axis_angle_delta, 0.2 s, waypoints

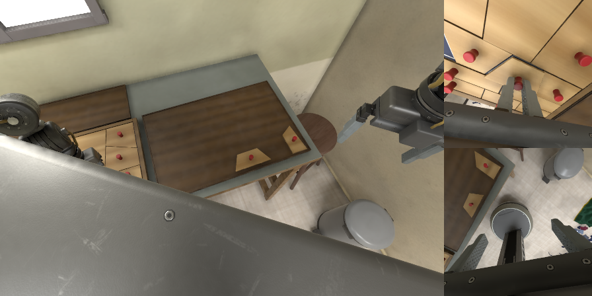R 370 -210 326, 0 0 -100, -8 -100 0, 110. L 183 451 49, -13 -17 -98, 77 -63 0, 15. Base. Camera 111 19 667, 44 14 -89, 30 -96 0

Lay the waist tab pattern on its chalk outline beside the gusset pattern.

right position: 0.0 0.0 0.0
left position: 0.0 0.0 -0.6; rotation: -0.02 0.90 0.44 0.3; gripper: 0.9
base: 0.0 0.0 0.0
